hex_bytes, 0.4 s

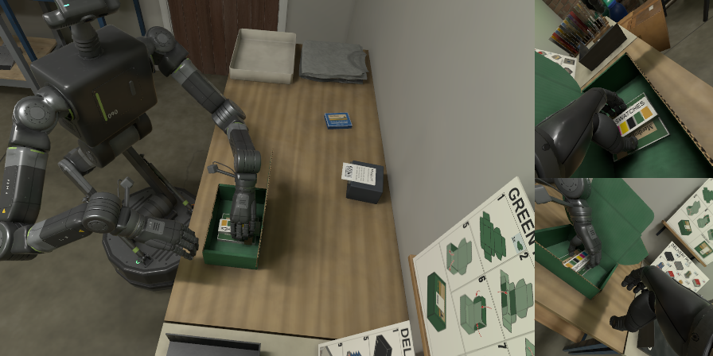R -197 854 443, 17 98 0, 98 -17 -1, 63, tips 15 8 124, 21 85 126, 4 85 125, -13 86 122, -27 88 109. L -50 988 585, 0 100 0, 10 0 100, 58, tips 15 -10 125, 21 -83 126, 4 -83 125, -13 -83 122, -27 -82 109. Base. Camera 1822, 3 78 62, 100 -4 0

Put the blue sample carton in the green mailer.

80080080080080080058F8008008008008008008008008008008008008008008007FD80C62A8008008006548058088008087ED8008007FC8008007EE8008007C9801800800800
